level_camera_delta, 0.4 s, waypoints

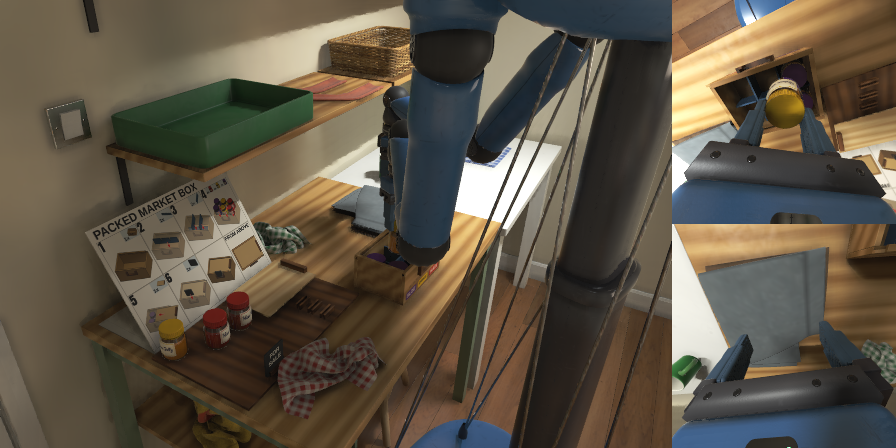R 172 638 1484, 0 100 0, -46 0 -89, 94. L 159 626 1148, 0 100 0, -89 0 -46, 49. Base. Camera 815, 0 48 88, 100 0 0

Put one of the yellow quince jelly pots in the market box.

R500500500 L530507523500503500490 B500500500
